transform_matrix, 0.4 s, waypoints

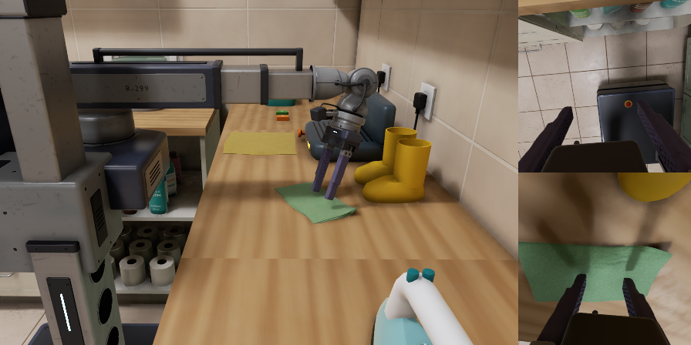R 11 -647 890, -23 30 -93, -91 -40 10, 45. L 470 170 873, 0 0 -100, 0 -100 0, 80. Camera -774 -515 1260, 92 1 -39, 1 -100 0
right matrix: 0.345 -0.910 -0.230 0.011 -0.865 -0.403 0.299 -0.647 -0.365 0.096 -0.926 0.890; gripper: 0.045
left matrix: 1.000 0.000 0.000 0.470 0.000 -1.000 0.002 0.170 0.000 -0.002 -1.000 0.873; gripper: 0.080

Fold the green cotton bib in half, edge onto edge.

right matrix: 0.384 -0.913 -0.138 0.019 -0.856 -0.408 0.318 -0.634 -0.347 -0.004 -0.938 0.888; gripper: 0.077
left matrix: 1.000 0.000 -0.001 0.470 0.000 -1.000 0.001 0.171 -0.001 -0.001 -1.000 0.874
